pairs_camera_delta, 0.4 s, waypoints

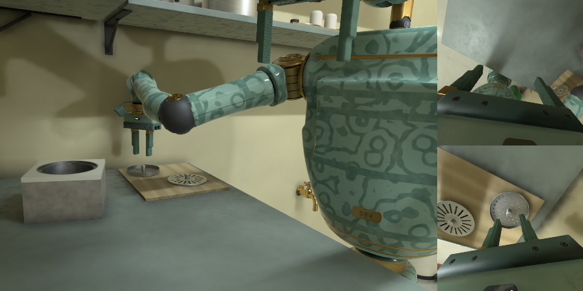R -243 19 1031, -4 98 19, -92 -11 38, 38. L 113 -127 447, -4 98 18, -74 -15 65, 110. Camera 1116, 4 -98 -18

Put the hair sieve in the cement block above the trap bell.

R: position x=+0 y=+47 z=+8 rotation rx=+0.2 ry=+1.4 rz=+0.7 | L: position x=+0 y=+0 z=+0
